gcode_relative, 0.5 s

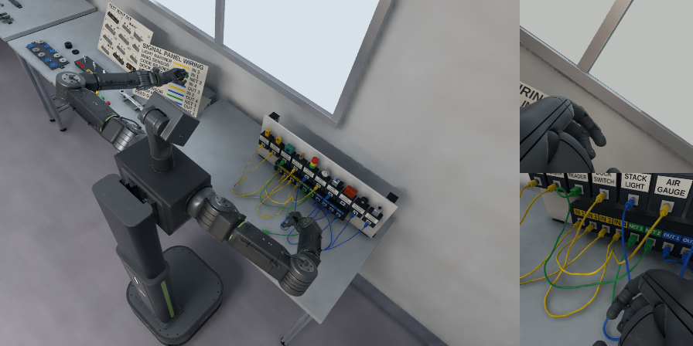R 387 -317 136, -29 55 -78, 96 15 -25, 14, tips 14 21 90, 14 58 92, 5 37 62, -8 34 55, -18 33 50. L 506 400 390, 56 -79 -26, -82 -58 0, 14, tips 14 -21 91, 14 -58 91, 5 -37 62, -8 -33 56, -18 -33 50. Base. Camera -316 -571 1390, 52 31 -79, 65 -75 13

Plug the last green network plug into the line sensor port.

T1 G91 G1 X-12.1 Y15.8 Z-55.4 A2.1 B-9.8 C13.2 S14.4
T2 G91 G1 X0.0 Y0.0 Z0.0 A0.0 B0.0 C0.0 S14.3
